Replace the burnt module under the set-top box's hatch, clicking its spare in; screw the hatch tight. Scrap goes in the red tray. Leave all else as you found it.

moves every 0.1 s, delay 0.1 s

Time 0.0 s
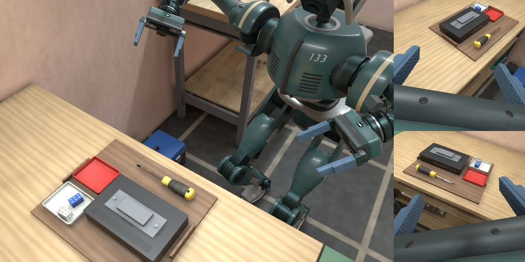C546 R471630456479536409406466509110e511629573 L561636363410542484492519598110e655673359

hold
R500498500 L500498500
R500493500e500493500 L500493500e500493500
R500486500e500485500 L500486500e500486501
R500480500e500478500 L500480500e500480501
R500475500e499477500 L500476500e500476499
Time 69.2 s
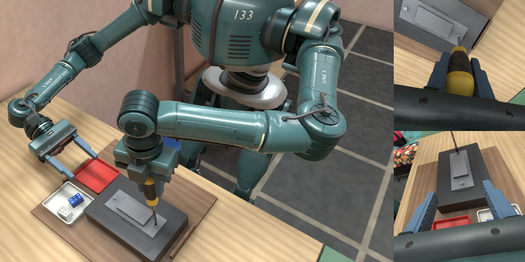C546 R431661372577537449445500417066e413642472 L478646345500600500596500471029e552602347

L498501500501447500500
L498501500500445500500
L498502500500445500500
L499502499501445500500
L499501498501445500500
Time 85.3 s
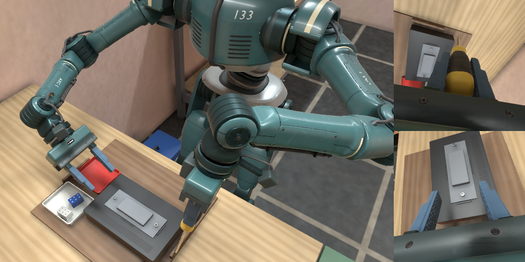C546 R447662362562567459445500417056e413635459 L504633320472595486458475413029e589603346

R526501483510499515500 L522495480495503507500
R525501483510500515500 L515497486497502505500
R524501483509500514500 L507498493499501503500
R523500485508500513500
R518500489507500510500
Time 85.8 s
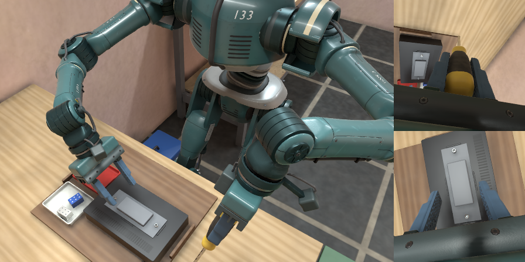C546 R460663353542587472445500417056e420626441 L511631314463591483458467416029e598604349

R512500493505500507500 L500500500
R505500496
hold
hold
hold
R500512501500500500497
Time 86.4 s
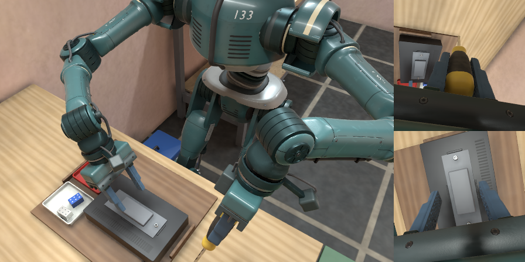C546 R464663351536590476445500417056e423623436 L511631314463591483458467416029e598604349

R500524501500500500496
R500529501500500500497
R501526500
R501522501
R500516501
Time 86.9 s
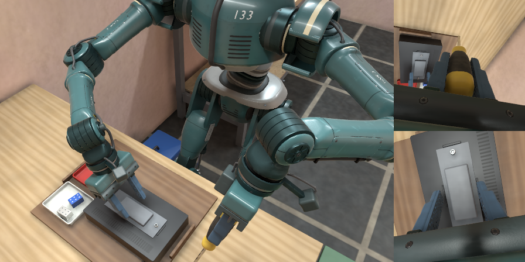C546 R464674351536590476445500417050e424629437 L511631314464591483458467416029e598604349

R500509500500501500500
hold
R500500500
R500500500500500500497
R500500500500500500496
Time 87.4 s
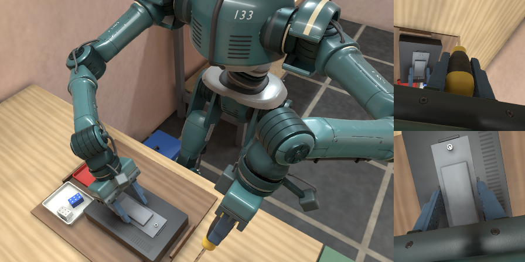C546 R464678351536590476444500417050e425630437 L511631314463591483458467416029e598604349

R500499500500500500497
hold
R500500500500500500497
hold
R500500500500500500497
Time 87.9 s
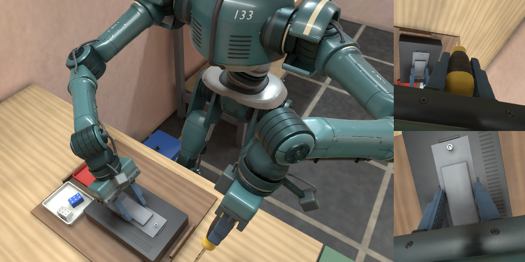C546 R464678351536590476444500417041e425630437 L511631314463591483458467416029e598604349

hold
hold
hold
R500498500500500500490
R500495500500500500490
R500494500500500500490
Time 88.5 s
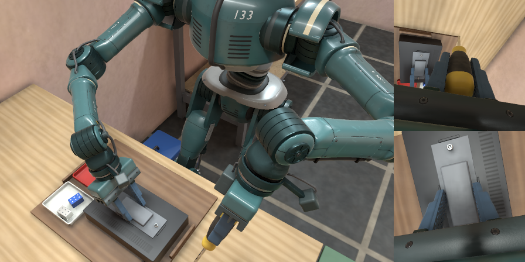C546 R464677351536590476444500417039e424630437 L511631314464591483458467416029e598604349

R500495500
R500497500
hold
hold
R500490501
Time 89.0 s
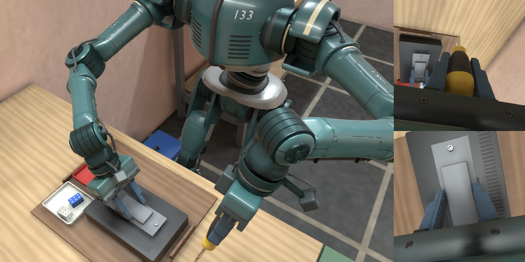C546 R464675351536590476444500417038e424629437 L511631314464591483458467416029e598604349

R503481505
R511481517
R521488530
R526494538
R528499540
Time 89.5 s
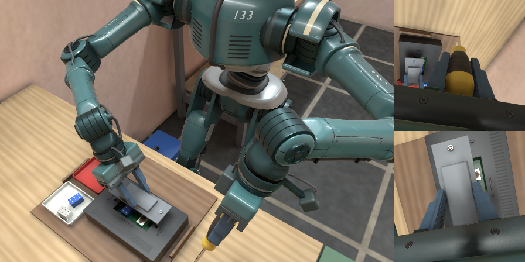C546 R469669360535590475444499417038e419628443 L511631314463591483458467416029e598604349

R528506540
R525513536
R517526525
R508536512
R503535504
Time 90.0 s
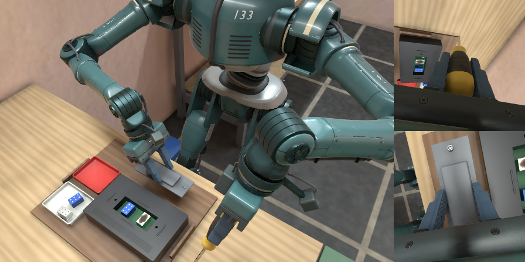C546 R481676377536590476444500417038e417634451 L511631314463591483458467416029e598604349

R500526501
R500516500
R500510500
R500507500
R500505500500500500513
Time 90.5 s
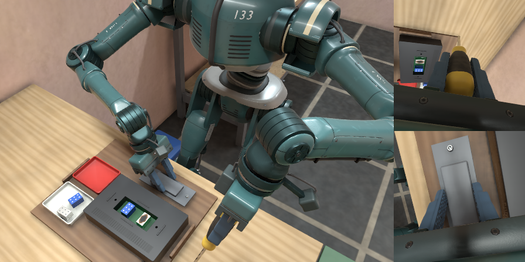C546 R481687377536590476444500417038e418638452 L511631314464591483458467416029e598604349

R500503500
hold
hold
hold
hold
R500489500
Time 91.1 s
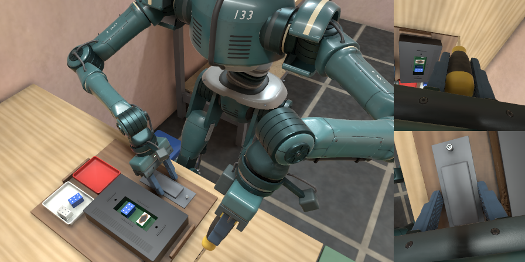C546 R481688377536590476444500417051e418638452 L511631314463591483458467416029e598604349

R500476500
R499461498499501500500
R498455498500503500510
R496460494500509500500
R494473490500515500500
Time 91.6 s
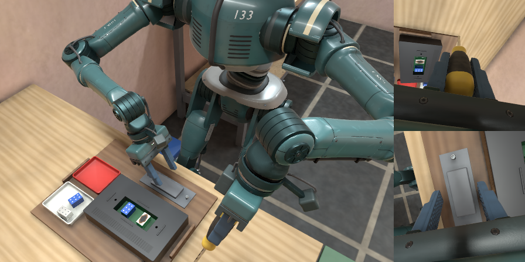C546 R481672377535590474441500419058e416631450 L511631314463591483458467416029e598604349

R492487488500518500500
R491495488501518500500
R491499488500518500500
R491500488500519500500
R492500488500519500500
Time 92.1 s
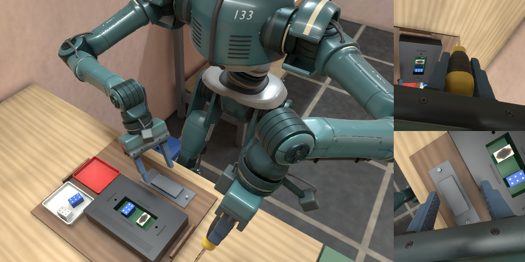C546 R476667370525590464419500442061e416630448 L511631314464591483458467416029e598604349

R491500488500519501500
R491500489500519501500
R491499489500519500500
R491499489500519500500
R491500489500518500500
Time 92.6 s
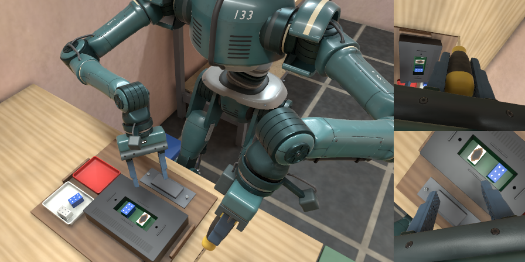C546 R472666364512590458403500474061e419630444 L511631314464591483458467416029e598604349

R491500489500518500500
R491499490500519501500
R491499490500519501500
R491500490500519500500
R491500490500519500500
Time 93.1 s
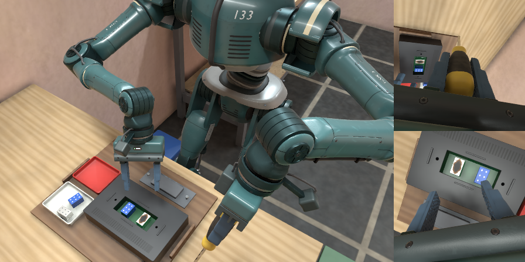C546 R467666359497590457400500508061e423631439 L511631314464591483458467416029e598604349

R491499490500518501500
R491499490500518501500
R491500490500519500500
R492500491500518500500
R493499492500516500500
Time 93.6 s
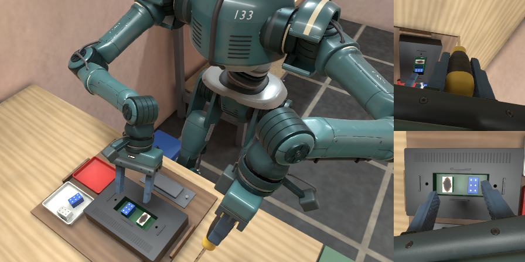C546 R462666353482590460409500541061e428630434 L511631314464591482458467416029e598604349

R494499494500513500500
R496499496500509500500
hold
R499500499
hold
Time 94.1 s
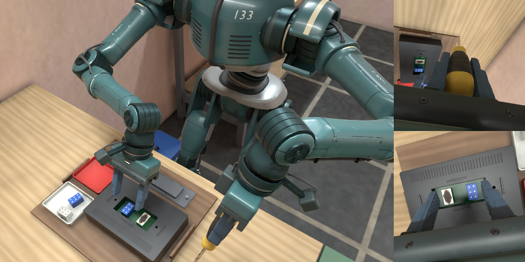C546 R460665351476590464417500556061e431630431 L511631314463591483458467416029e598604349

R500500500
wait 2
R506507497500500500468
R512515495
R515519494
R515519494
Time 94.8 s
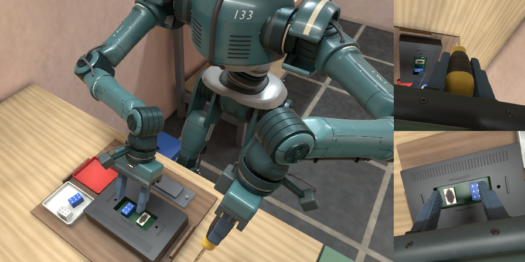C546 R463669349476590464417500556044e434632429 L511631314464591483458467416029e598604349

R512518495
R509517496
R504517498
R502516500
R500515500
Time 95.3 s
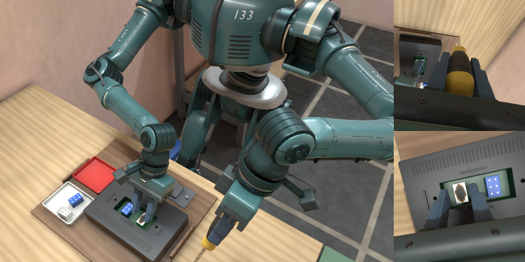C546 R468679347476590464417500556029e438636429 L511631314464591483458467416029e598604349

R500513500
R501508500
hold
hold
R499500500500500500470
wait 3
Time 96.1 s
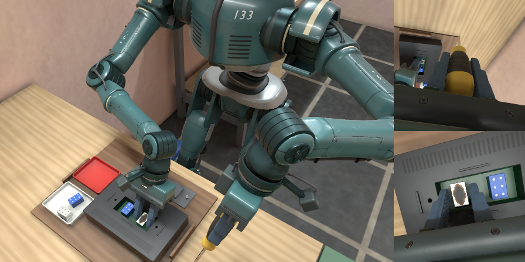C546 R468683347476590464417500555029e438637429 L511631314464591483458467416029e598604349

hold
hold
hold
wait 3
R500497500
R500493500
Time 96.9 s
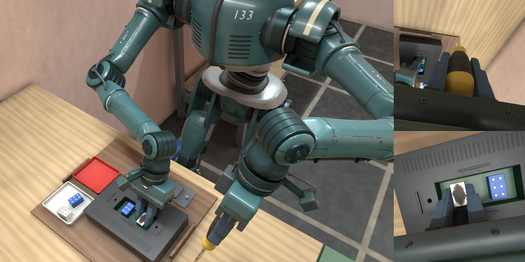C546 R468683347476590464417500556019e438637429 L511631314464591483458467416029e598604349

R500487500
R500481501
R496475505
R490472510
R479480520
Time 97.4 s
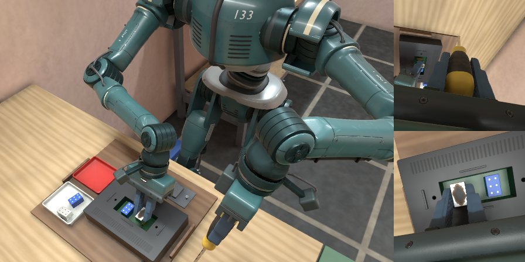C546 R467674349476590463417501555019e435633429 L511631314463591483458467416029e598604349

R468494531
R463501536
R463501537
R464502537
R463502537
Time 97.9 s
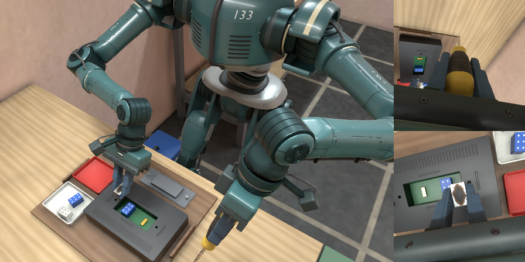C546 R450671365476590463417501555019e418633448 L511631314463591483458467416029e598604349

R463502537
R464502536
R468509533
R474516527
R484520516
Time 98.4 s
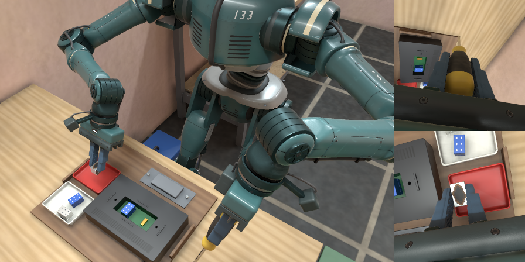C546 R431674383476590464417501555019e408632471 L511631314463591483458467416029e598604349

R493518506
R498512501
R500504500
hold
hold
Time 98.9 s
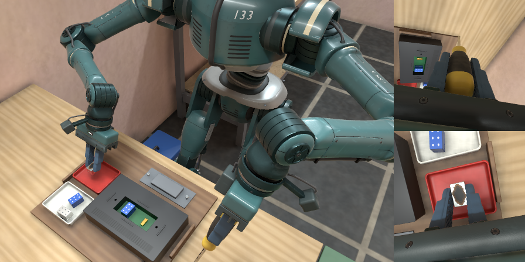C546 R428680386476590464417500555019e408634473 L511631314464591483458467416029e598604349

hold
R500507500
R500514500
R500515501
R500511501
R500509501
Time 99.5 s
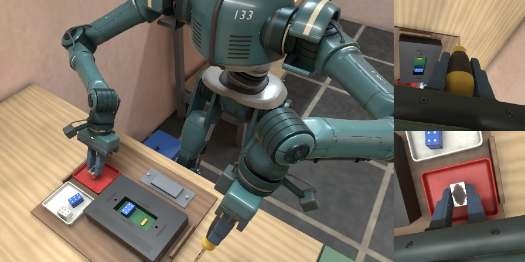C546 R428685386476590464417500556019e409636474 L511631314464591483458467416029e598604349

R500507500500500500518
hold
R500501500
hold
hold
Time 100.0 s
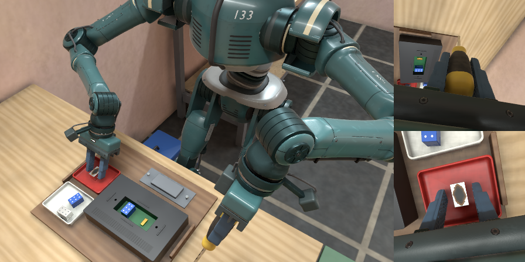C546 R428687386476590464417500555037e409636474 L511631314463591483458467416029e598604349

hold
R500489500
R500477499500499500500
R498472495500494500500
R497476491500489500500
R495485488500485500500
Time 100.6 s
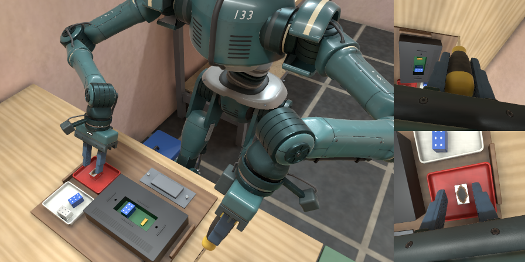C546 R428677384479590462413500549037e408632473 L511631314463591483458467416029e598604349

R495495487500482500500
R495500486499481500500
R495500486499481500500
R495500486499481500500
R496500487499481500500e499494495
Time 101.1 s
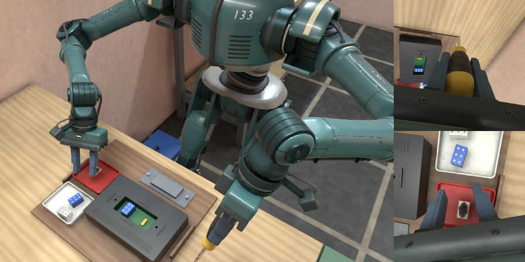C546 R425676377493590457401500517037e407630473 L511631314464591483458467416029e598604349

R496500487500482499500e499493494
R496500487500481499500
R496500487499481500500
R496500487499481500500
R495499487499481500500
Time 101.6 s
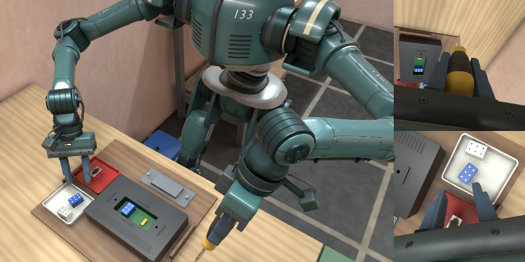C546 R423676370508590456402500483037e407627468 L511631314464591482458467416029e598604349

R496500487500481500500
R496501488500481500500
R496500488500481500500
R495500488499481500500
R495500489499481500500
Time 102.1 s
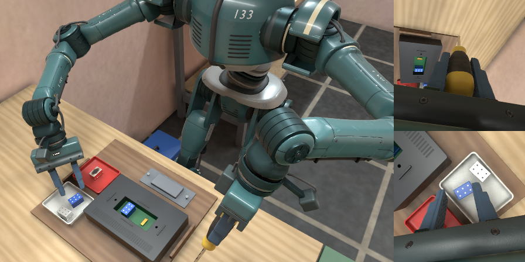C546 R421676364523590462413500450037e409627460 L511631314464591482458467416029e598604349

R495500489500482500500
R495500488500482500500
R495500488500481500500
R495500489499481500500
R495500489499482500500
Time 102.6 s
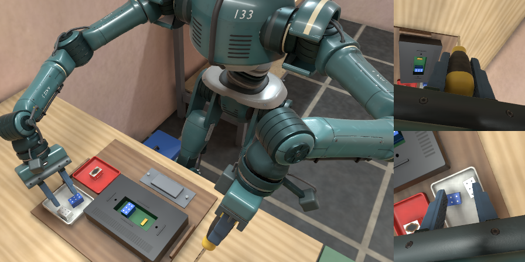C546 R418676357534589471435500424037e415625447 L511631314464591482458467416029e598604349

R496501490500483500500
R497500492500487501500
R498500495500492501500
R498500499500496500500
hold
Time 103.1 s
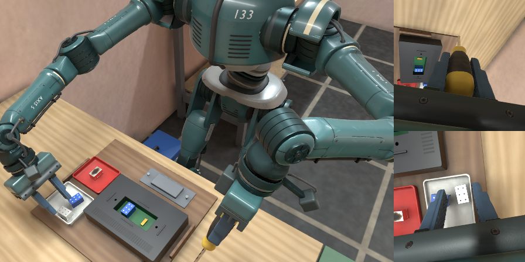C546 R417676354539589479452500412037e422622436 L511631314463591483458467416029e598604349

hold
hold
R500501500500500501490
hold
R500500500
hold
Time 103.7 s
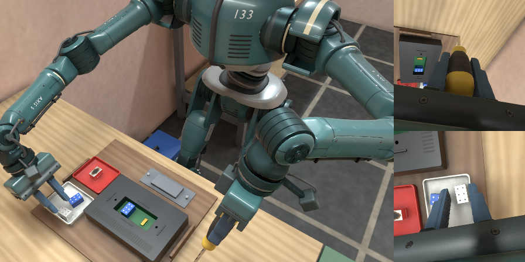C546 R417676354539590479452500412027e422622436 L511631314464591483458467416029e598604349

R500501500
R500505500
R500508500
R500509500
R500510501
R500510501
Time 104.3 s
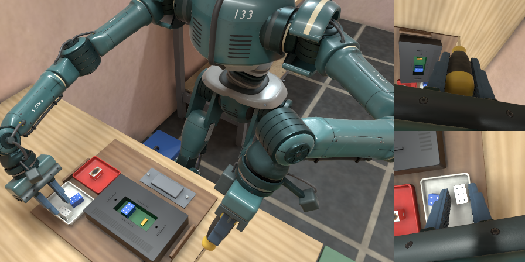C546 R417679354539590479452500412027e423623435 L511631314464591483458467416029e598604349

R500510500
R500509500
R501509500
R500509500
R500507500
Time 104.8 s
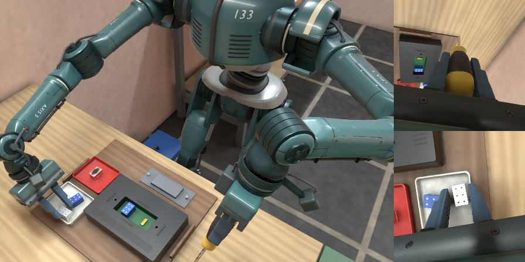C546 R417684354539590479452500412027e425625434 L511631314464591483458467416029e598604349

hold
R500501500
R500501500500500500473
hold
hold
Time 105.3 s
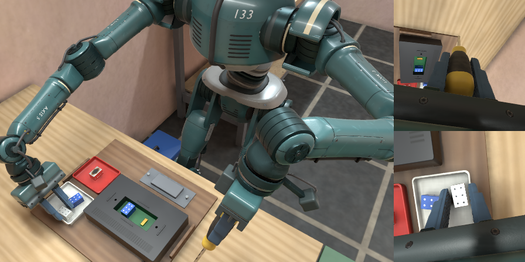C546 R417685354539590478452500412021e425625434 L511631314463591483458467416029e598604349

hold
hold
hold
R500489500
R500476500500501499500
R502463498500503500500
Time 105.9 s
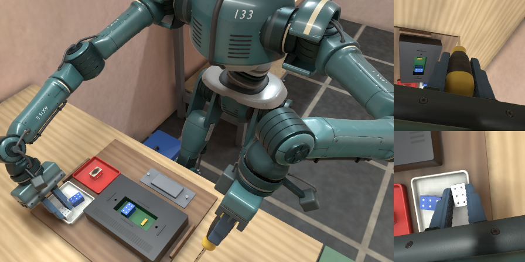C546 R417683354539590479452500412019e423624435 L511631314464591483458467416029e598604349

R507460498500506500500
R514473497500512500500
R518489496500517500500
R521500496500519499500
R521500495500520500500
